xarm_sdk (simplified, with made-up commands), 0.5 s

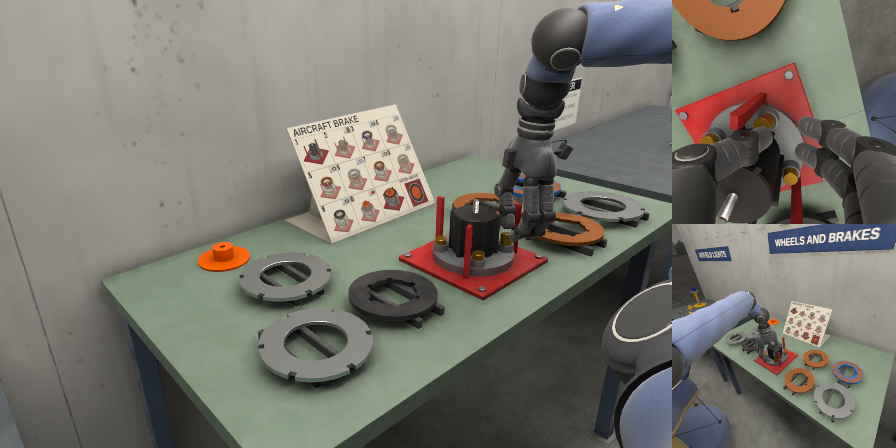R 260 -678 92, 8 -3 -100, -58 81 -7, 24, tips 0 -24 176, 15 24 178, -15 23 178. Base. Camera 244 291 513, 34 -85 -41, -94 -35 -4
arm.set_servo_cartesian([260.1, -677.5, 92.2, -175.9, 2.7, -144.4])
arm.set_gripper_position(137)
arm.move_thumb(0.0, -23.6, 176.0)
arm.move_index(15.2, 23.7, 177.6)
arm.move_middle(-15.2, 23.1, 177.7)
base.move(0.0, 0.0, 0.0)

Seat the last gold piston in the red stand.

arm.set_servo_cartesian([259.5, -677.4, 77.8, -175.9, 2.7, -144.4])
arm.set_gripper_position(140)
arm.move_thumb(0.0, -23.7, 176.0)
arm.move_index(15.2, 23.6, 177.6)
arm.move_middle(-15.2, 23.3, 177.7)
base.move(0.1, -0.1, 0.0)
